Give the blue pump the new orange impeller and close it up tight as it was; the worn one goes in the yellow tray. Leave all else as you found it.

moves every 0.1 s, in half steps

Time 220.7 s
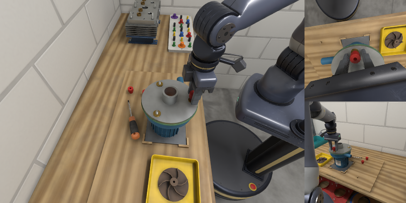C552 R532600327500600500517500401035e604506354

R503500503501380502500
R503498500500380500500
R501498502502380499500
R501498502500380500500
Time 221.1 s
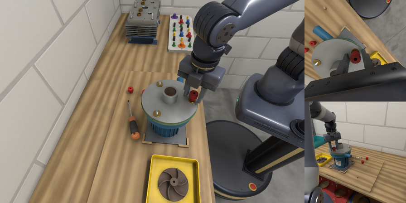C552 R532600327500600500588500452035e604506354

R501498502500380500500
R503498503501378502500
R501500502501382502500
R503500500500378500500
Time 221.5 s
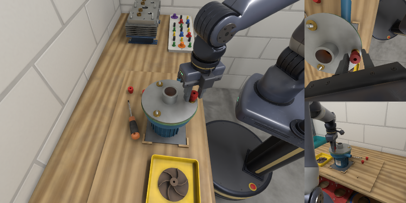C552 R532600327500600500592500539035e604506354

R501498502500380500500
R501498502500382500500
R503498503500396500465
R501500502500478500500
